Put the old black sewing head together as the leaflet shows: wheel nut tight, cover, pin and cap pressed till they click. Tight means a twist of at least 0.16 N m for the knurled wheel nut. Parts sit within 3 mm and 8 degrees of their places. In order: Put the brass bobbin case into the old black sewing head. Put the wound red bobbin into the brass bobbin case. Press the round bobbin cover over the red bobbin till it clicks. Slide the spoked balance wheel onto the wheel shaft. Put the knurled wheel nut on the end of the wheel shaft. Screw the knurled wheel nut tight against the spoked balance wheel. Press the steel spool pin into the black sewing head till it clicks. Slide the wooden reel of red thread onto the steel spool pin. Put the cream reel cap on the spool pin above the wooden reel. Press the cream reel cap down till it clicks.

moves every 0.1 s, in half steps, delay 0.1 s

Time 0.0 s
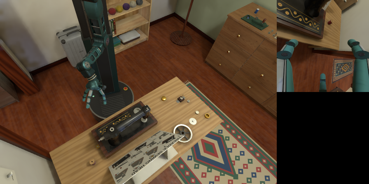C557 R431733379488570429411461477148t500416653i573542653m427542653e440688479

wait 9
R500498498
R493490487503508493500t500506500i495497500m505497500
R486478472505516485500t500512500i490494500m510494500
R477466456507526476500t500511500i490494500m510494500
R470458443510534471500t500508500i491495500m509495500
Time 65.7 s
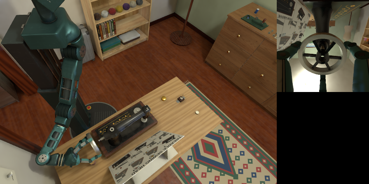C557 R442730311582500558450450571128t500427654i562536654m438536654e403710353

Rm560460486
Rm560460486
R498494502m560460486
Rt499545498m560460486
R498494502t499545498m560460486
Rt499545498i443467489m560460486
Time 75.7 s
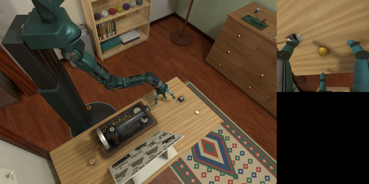C557 R556767414527596501408526529148t500418652i571541652m429541653e459725415

hold
R500500500t500505500i496498500m503498499
Rt500510500i491495500m508496499
Rt500511500i490494500m509495500
Rt500509500i490494500m510494500
Rt500506500i490494500m510494500
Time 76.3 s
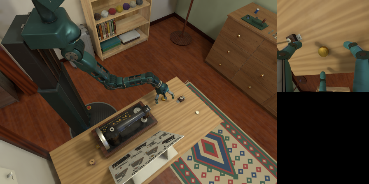C557 R556767414527596501408526529123t500430653i560535653m439535653e459725415

Rt500505500i490494500m510494500
Rt500505500i490494500m510494500
Rt500507500i490494500m510494500
Rt500508500i490494500m510494500
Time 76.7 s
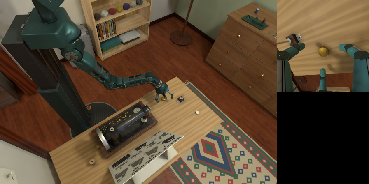C557 R556767414527596501408526529098t500437653i547527653m452528653e459725415

Rt500509500i490494500m510494500
Rt500509500i490494500m510494500
Rt500508500i489494500m510494500
Rt500509500i494497500m510494500
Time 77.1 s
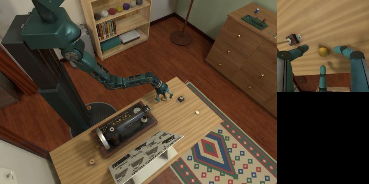C557 R556767414527596501408526529072t500449653i535520653m464521653e459725415

Rt500512500i495497500m505497500
Rt500512500i497498500m503498500
Rt500503499i496498499m504498499
Rt500513496i481489493m519489493
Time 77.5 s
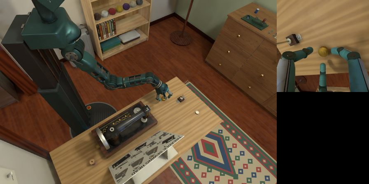C557 R556767414527596501408526529055t500461653i530517653m470517652e459725415

Rt500504500i499500500m501500500
Rt500510498i491495497m508495497
Rt500498502i509505503m491505503
hold
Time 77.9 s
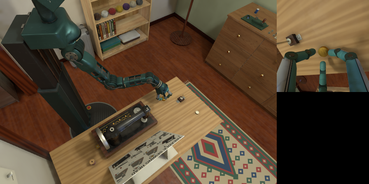C557 R556767414527596501408526529037t500470651i522513650m478512650e459725415

hold
hold
hold
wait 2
R503506504500500510500
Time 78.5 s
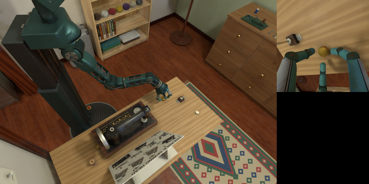C557 R556767414527596501408526529051t500466653i529517653m471517652e459725415

R507510505500500520500
R513516505498500531500
R513520505499500535500
R511524504500500529500
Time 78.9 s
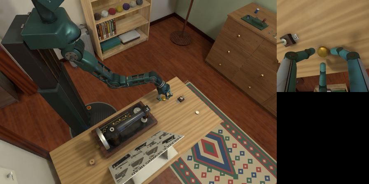C557 R557770415511599500405511529051t500466653i529517653m471517652e470718416

R504528501500500518500
R500528500
R500522500
hold
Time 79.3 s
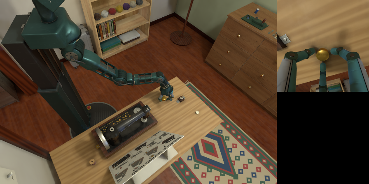C557 R558775416500600500404500529051t500466653i529517653m471517652e475713417

hold
R500502502
hold
R500502500t500503500i497498500m502499500
R500502500t500505500i496497500m504498500
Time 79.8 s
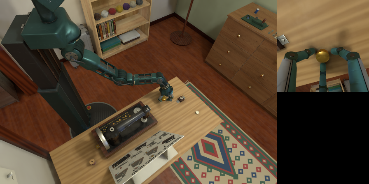C557 R558776416500600500404500529050t500467653i529517653m471516652e475713417

Rt500505500
Rt500505500i496497500m504498500
Rt500505500i496497500m504498500
Rt500505500i496497500m504498500
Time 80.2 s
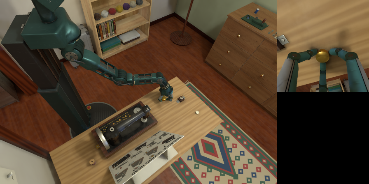C557 R558776416500600500404500529039t500473653i525514653m476514652e476713417

Rt500501500i496497500m504498500
Ri496497500m501500500
Rt500502499i499499499m501499499
Rt500513495i488493494m513492494
Rt500522490i476486486m525485486
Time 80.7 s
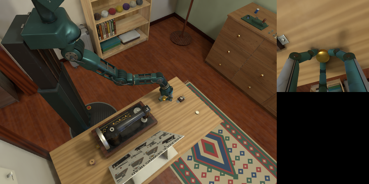C557 R558776416500600500404500529034t500475653i522513652m478513652e475714417

Rt500527486i469482479m532481479
R500498500
R498484500502500500500
R494470501506498501500
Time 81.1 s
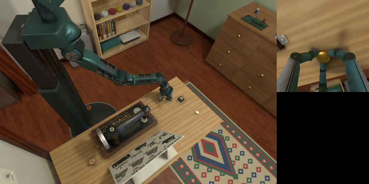C557 R558776416500600500404500529029t500478651i521512651m480512651e475714417

R481466508512494500500i469482480
R463470518518492498500
R437472531524490497500
R419472541528488498500
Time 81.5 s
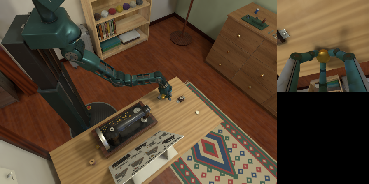C557 R553770419501599510403498525029t500478651i521512651m480512651e467720415

R406476548531486502500
R400476551531486504500
R399478553532486506500
R399478553530488506500
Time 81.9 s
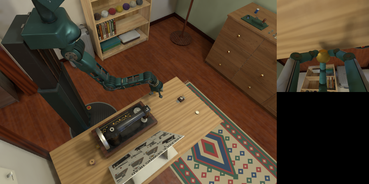C557 R533764429499595531401494515029t500478651i521512651m480512651e451729413

R401480553528488508500
R399480553527488511500
R401480553527488511500
R401480555527488513500
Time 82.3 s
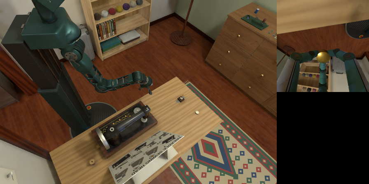C557 R512760441491587548401487504029t500478651i521512651m480512651e437734413

R401482555525486513500
R401482555526486515500
R401480555524488516500
R401480553524488518500
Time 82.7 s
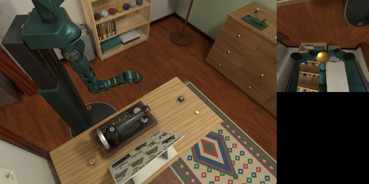C557 R491756453478576561403479492029t500478651i521512651m480512651e425736413

R401480553522486518500
R401482555522486518500
R401482555520488518500
R401480555519488521500
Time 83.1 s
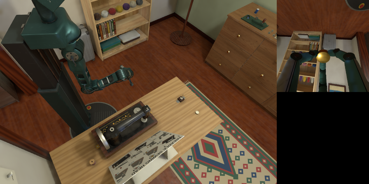C557 R470751464464562570407469480029t500478651i521512651m480512651e412736412

R401480553519486521500
R403482555519486521500
R403482555517486521500
R401482555515486523500
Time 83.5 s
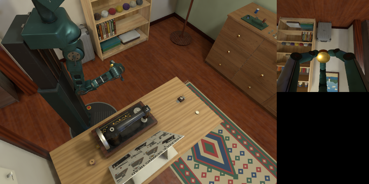C557 R449747476449547572415460467029t500478651i521512651m480512651e403734407

R401484555515486523500
R401484555513486526500
R403486555512486526500
R403488557512484526500
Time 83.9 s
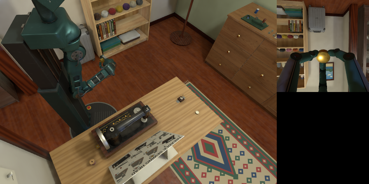C557 R427743487435530570427450454029t500478651i521512651m480512651e402733399

R401488557512484526500
R404490559510484527500
R411494553507486525500
R420496549505486524500
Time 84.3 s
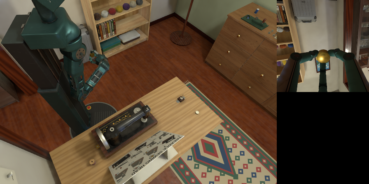C557 R406740499423512563444441442029t500478651i521512651m480512651e409734396

R435500540504488520500
R451502530503492514500m531484480
R475502515502496508500m531484480
R491500506m531484480
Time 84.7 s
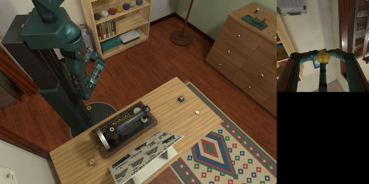C557 R394740506418500557456436437029t500478651i521512651m480512651e414735399

Rm531484480
Rm531484480
Rm531484480
Rm531484480
Rm531484480 B500500498
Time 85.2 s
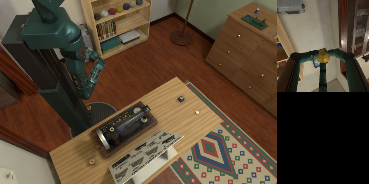C557 R393740506418500557457436437029t500478651i521512651m480512651e414735399

Rm531484480 B498500492
Rm531484480 B496500482
Rt500524488m531484480 B493500471
R500500500m531484480 B492500462
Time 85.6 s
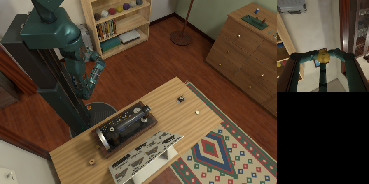C557 R396740506420500560454436439029t500478652i521512651m480512651e412735399

Rm531484480 B490500453
Rm531484480 B488501445
R502498500m531484480 B486501438
Rm531484480 B484501432
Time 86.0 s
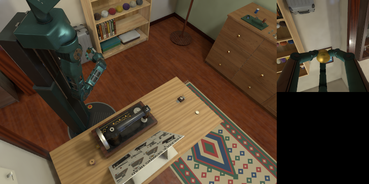C557 R406740505431500572445436447029t500478652i521512651m480512651e405735397

Rm531484480 B483501427
R500500500m531484480 B482501422
Rm531484480 B482501418
Rm531484480 B482502416
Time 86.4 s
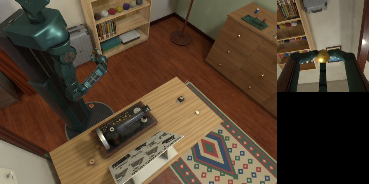C557 R419740501448500585435436460029t500478652i521512651m480512651e394735396

Rm531484480 B481502414
Rm531484480 B481502416
Rm531484480 B481502418
Rm531484480 B482502419
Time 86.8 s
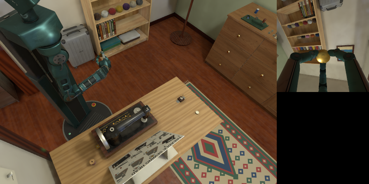C557 R433740493471500596427436477029t500478652i521512651m480512651e383735397

Rm531484480 B482502422
Rm531485480 B484501427
Rm531485480 B485501434
Rm531485480 B486501439
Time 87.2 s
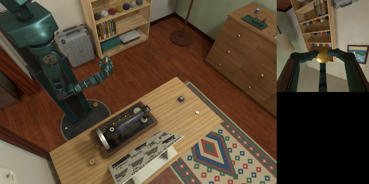C557 R443740484492500600424436493029t500478652i521512651m480512651e373735401

Rm531485480 B488501446
Rm531485480 B490501454
Rm531485480 B492501463
R500500500m531485480 B494501472
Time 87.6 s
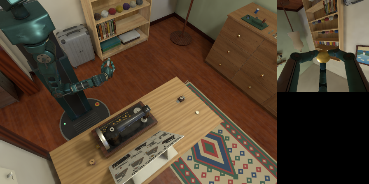C557 R448740477506500600423436504029t500478652i521512651m480512651e368735404

Rm531485480 B496501482
Rm531485480 B498501491
Rm532485480 B500501494
Rm532485480 B501501491
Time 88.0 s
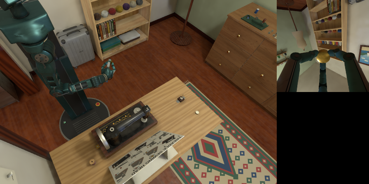C557 R449740475509500600424436507029t500478652i521512651m480512651e366735405

R500500500m532485480 B501500484
Rm532485479 B502500476
Rm532485479 B503500469
Rm532485480 B503500461
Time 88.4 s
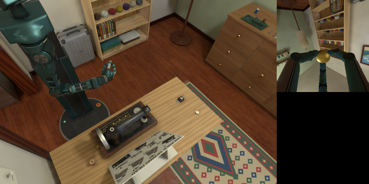C557 R452740470515500599424436511029t500478652i521512651m480511651e365735405

Rm532485480 B503500455
R500498498m532485480 B504500449
Rm532485479 B505500444
Rm532485479 B505500438
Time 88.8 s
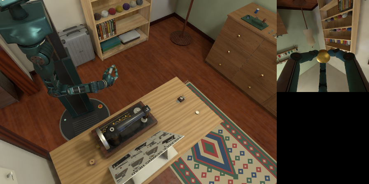C557 R459740456529500596427436522029t500478652i521512651m480511651e363735404

Rm532485480 B505500432
Rm532485480 B506500427
Rm532485479 B506500424
Rm532485479 B507500420
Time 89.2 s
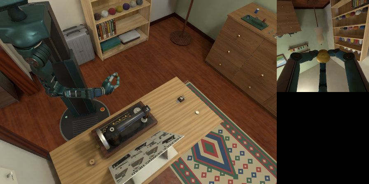C557 R464740435548500588432436536029t500478652i521512651m480511651e360735404

Rm532485480 B507500416
R500500498500502500500m532485480 B507500414
Rm532485479 B507500412
Rm532485479 B507500410
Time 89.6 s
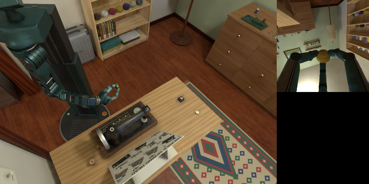C557 R465740409568500573444436552029t500478652i521512651m480511651e357735404

Rm532485479 B508500410
Rm532485480 B508500409
Rm532486480 B508500410
Rm532486479 B507500411
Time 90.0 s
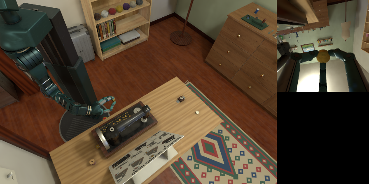C557 R460740382584500554459436565029t500478652i521512651m480511651e353735405

Rm532486479 B507500413
Rm532486480 B507500415
Rm532486480 B507500420
Rm532486480 B506500423
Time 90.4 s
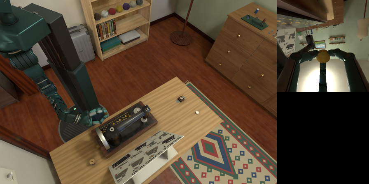C557 R448740360595500532475436573029t500478652i521512651m480511651e350735407

Rm532486480 B506500427
Rm532486480 B506500432
R502498502m532486480 B506500438
Rm532486480 B505500444
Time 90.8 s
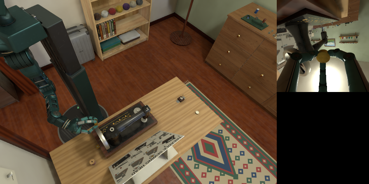C557 R435740343599500513490436576029t500478652i521512651m480511651e348735409

Rm532486480 B504500450
Rt501524488m532486480 B504501457
Rt501524488m532486480 B503501464
Ri469482479m532486479 B503501471
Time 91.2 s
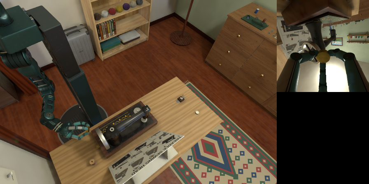C557 R425740334600500500500436577029t500478652i521512651m480511651e347735410

Rm532486479 B502501478
R500500502500498500500t501524488m532486480 B502501486
Rt501524488m532486480 B501501493
Rt501524488m532486480
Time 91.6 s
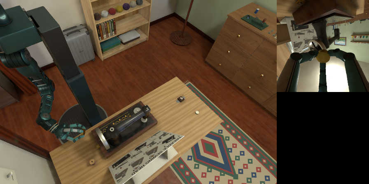C557 R421740331600500496503436577029t500478652i521512651m480511651e347735411

Rt501524488m532486480
Rt501524488m532486480
Rt501524488m532486480
Rt501524488m532486480
Rt501524488m532486480
Rt501524488m532486480
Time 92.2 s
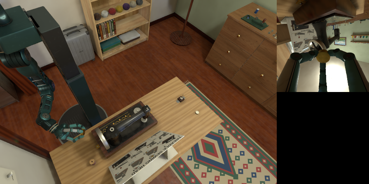C557 R421740331600500496503436577029t500478652i521512651m480511651e347735411

Rt501524488m532486480
Rt501524488m532486480
Rt501524488m532486480
R504502497498498500500t501524488m532486480 B500500500
R513506491496490501500t501524488m532486480
R525510485492480500500t501524488m532486480
R538512476485470499500t501524488i468482479m532486480
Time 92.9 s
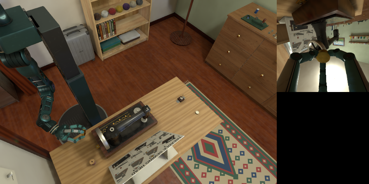C557 R423741330600500503498438579029t500478652i521512651m480511651e348735405

R547512468479464498500t501524488m532486480
R551502461473458495500t501524488m532486480
R552490457468456492500t501524488m532486480
R550476453465458489500t501524488m532486480
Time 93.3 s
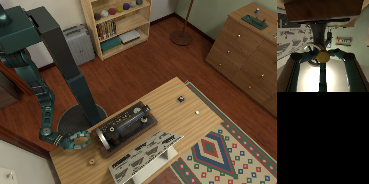C557 R434741323595499532472454584029t500478652i521512651m480511651e355734383

R545466452462462485500t501524488m532486480
R537458454464468483500t501524488m532486480
R531458461468474482500t501524488m532486480
R524462468474482485500t501524488m532487480
